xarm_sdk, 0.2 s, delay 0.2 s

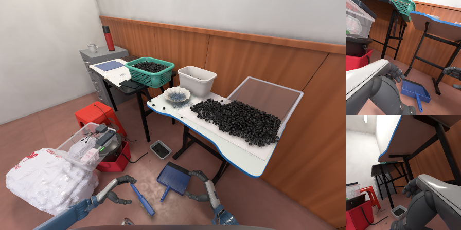R 502 -110 271, 45 81 -38, 84 -25 48, 95, tips 21 9 177, 30 126 178, 6 124 178, -18 124 173, -39 134 152. L 474 271 228, 3 -85 -52, -99 6 -15, 94, tips 22 -9 177, 30 -126 178, 6 -124 178, -18 -124 173, -39 -134 152. Head 0 40. Camera 137 1 1160, 76 0 -65, 0 -100 0
right.set_servo_cartesian([502.0, -110.3, 271.5, 128.9, -52.3, 118.2])
right.set_gripper_position(589)
right.move_thumb(21.5, 8.9, 176.8)
right.move_index(29.6, 125.6, 178.1)
right.move_middle(5.8, 123.8, 177.9)
right.move_ring(-17.7, 124.3, 172.6)
right.move_little(-39.3, 134.4, 152.0)
left.set_servo_cartesian([474.0, 271.3, 228.3, -164.1, -56.9, -106.9])
left.set_gripper_position(589)
left.move_thumb(21.6, -8.9, 176.8)
left.move_index(29.6, -125.6, 178.1)
left.move_middle(5.8, -123.7, 177.9)
left.move_ring(-17.7, -124.4, 172.6)
left.move_little(-39.5, -134.3, 152.0)
head.move(0.0, 40.1)

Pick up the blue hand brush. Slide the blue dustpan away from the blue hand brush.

right.set_servo_cartesian([505.5, -31.4, 215.3, 133.7, -29.3, 130.6])
right.set_gripper_position(403)
right.move_thumb(21.5, 24.5, 176.8)
right.move_index(29.6, 108.8, 178.1)
right.move_middle(5.8, 109.6, 177.9)
right.move_ring(-17.6, 109.8, 172.6)
right.move_little(-39.3, 121.9, 155.3)
left.set_servo_cartesian([467.9, 227.7, 182.1, -167.5, -38.9, -122.3])
left.set_gripper_position(428)
left.move_thumb(21.6, -21.8, 176.8)
left.move_index(29.6, -112.0, 178.1)
left.move_middle(5.8, -112.0, 177.9)
left.move_ring(-17.6, -112.3, 172.6)
left.move_little(-38.9, -121.1, 154.9)
